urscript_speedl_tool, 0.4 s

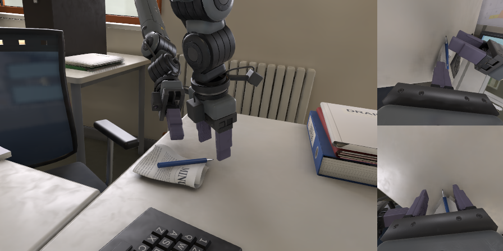R 71 246 538, 16 96 24, 48 14 -87, 62. L -9 249 586, 22 52 -83, 13 -86 -50, 0. Base. Camera 291, 3 36 93, 100 -7 0

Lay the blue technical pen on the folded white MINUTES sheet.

speedl(in_tool([0.003, 0.019, -0.007, -0.09, -0.04, 0.12]), a=5) # right
rq_move(177) # right
speedl(in_tool([0.015, 0.009, 0.011, 0.00, -0.10, 0.06]), a=5) # left
rq_move(214) # left
set_base([0.000, 0.000, 0.000])
